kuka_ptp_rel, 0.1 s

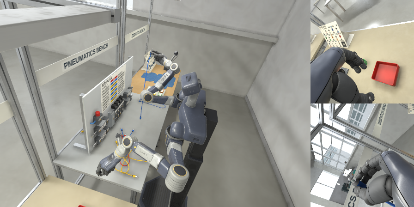R joints -21 104 19 115 -48 -92 60, 411 -341 1625, 97 11 23, 13 -99 -8, 9, tips 15 35 124, 23 59 125, 6 58 125, -10 43 56, -22 42 51. L joints 94 101 -85 116 65 -75 71, 410 451 1159, 3 4 -100, -72 -69 -5, 50, tips 15 -15 125, 24 -80 126, 7 -79 126, -10 -40 66, -21 -39 59. Torso joints 690. Base. Camera 125 981 2047, 12 -82 -55, -96 -24 14

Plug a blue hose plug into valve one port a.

R: GRIP(0.0)
